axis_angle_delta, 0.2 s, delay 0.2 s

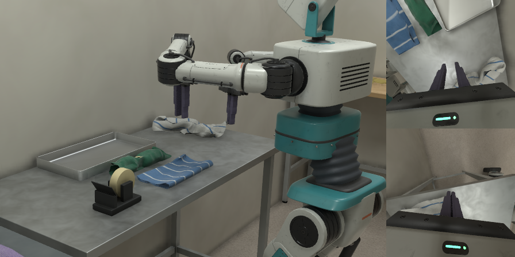R 533 -154 862, 0 3 -100, -99 16 0, 2. L 522 139 943, 0 -3 -100, 100 -9 0, 28. Base. Camera -838 1486 1446, 67 -69 -28, -71 -70 3

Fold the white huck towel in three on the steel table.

right position: 0.0 0.0 0.0; gripper: 0.3
left position: 0.5 -3.3 -1.0; rotation: 0.06 -0.02 -1.00 16.0
base: 0.0 0.0 0.0
